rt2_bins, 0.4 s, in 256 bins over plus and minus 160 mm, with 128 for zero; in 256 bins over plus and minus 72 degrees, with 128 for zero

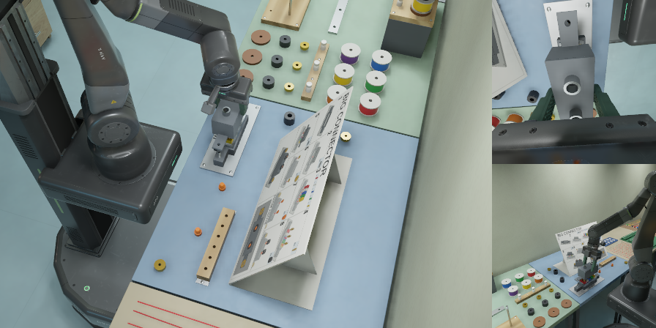R 305 145 127, 1 21 -98, -100 1 0, 56. Base. Camera 604 -683 1188, -17 53 -83, 95 30 0

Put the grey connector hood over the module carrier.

0 127 129 114 128 128 128 149 128 128 128
